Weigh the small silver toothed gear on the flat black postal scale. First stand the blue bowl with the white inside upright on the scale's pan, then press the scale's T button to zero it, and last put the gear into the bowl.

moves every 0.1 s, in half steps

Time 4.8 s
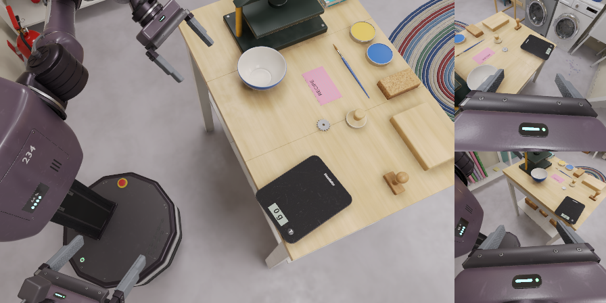C568 R446648265528562573595491471110e369644182 L478661370566561455446497416110e384666433

R498498500 L498498500500500500460
L500500502502498500460
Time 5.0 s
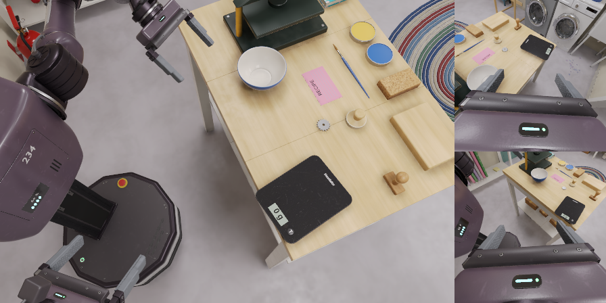C568 R446648265528562573595491471110e369644182 L478661370566561456446497416110e384666433

L505504505505492503460
L513508507511486507500
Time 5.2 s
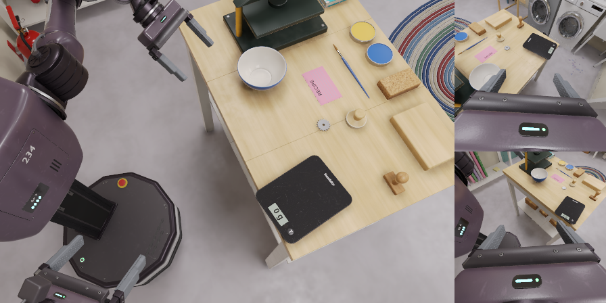C568 R446648265528562573595491471110e369644182 L479662371566563460450498414095e385665433

L518510511515482508460e532446512
R498500500 L523516514519476509462e535434508
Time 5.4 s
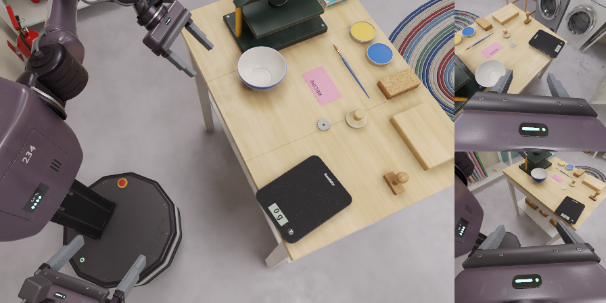C568 R446648265528562573595491471110e369644182 L481664372567568469457502410066e389659434

L527520515518472511500e552430506
L529522515516472510500e559436502
